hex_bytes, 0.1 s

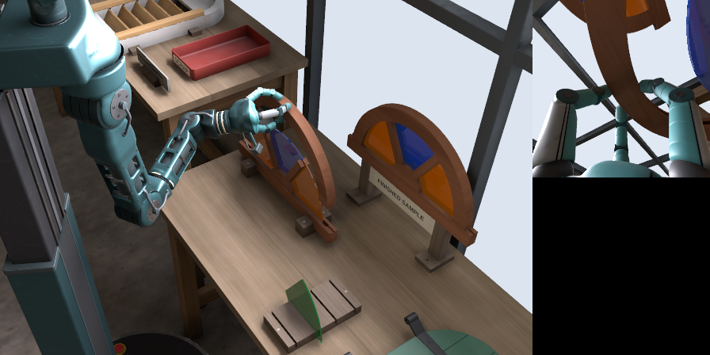R 36 979 1355, 85 7 52, -49 47 74, 40, tips 0 -23 150, 33 19 152, -21 12 150. Base. Camera 1329, 0 67 74, 100 1 0

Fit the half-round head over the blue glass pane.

83084681A7EB7F17D5D4A800800800800800800800800800800800800
